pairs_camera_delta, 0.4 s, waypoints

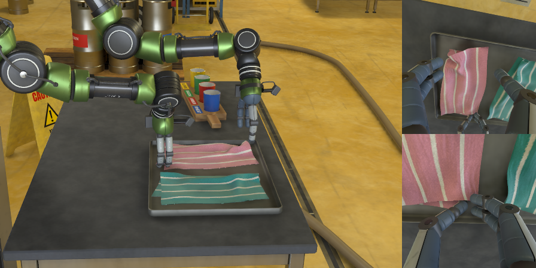R -104 73 1595, -2 93 37, 22 36 -90, 4, tips 0 -11 145, 12 10 146, -12 10 146. L 132 -12 1636, -3 91 41, 14 41 -90, 84, tips 0 51 146, 12 -50 147, -12 -50 147. Base. Camera 729, 2 -92 -40

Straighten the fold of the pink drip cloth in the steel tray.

R: position x=-7 y=-10 z=+9 rotation rx=-9.5 ry=+1.2 rz=-0.2 grip=+9 thumb thumb_x=+0 thumb_y=-5 thumb_z=+1 index index_x=+0 index_y=+4 index_z=+1 middle middle_x=+0 middle_y=+4 middle_z=+1 | L: position x=+2 y=+47 z=+7 rotation rx=+0.0 ry=+1.4 rz=+0.7 grip=-1 thumb thumb_x=+0 thumb_y=+0 thumb_z=+0 index index_x=+0 index_y=+0 index_z=+0 middle middle_x=+0 middle_y=+0 middle_z=+0 | base forward=+0 left=+0 turn_left=+0.0
